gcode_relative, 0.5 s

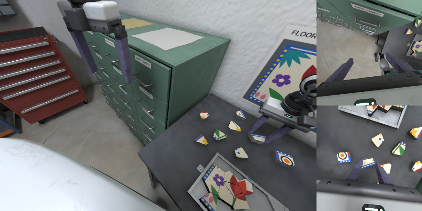R 538 -249 69, 0 0 -100, 29 96 0, 50. L 374 303 312, 0 0 -100, 0 -100 0, 128. Base. Camera 143 33 501, 63 29 -72, 41 -91 0

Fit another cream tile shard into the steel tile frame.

T1 G91 G1 X-116.8 Y47.2 Z2.1 A0.1 B-0.3 C-24.2 S39.7
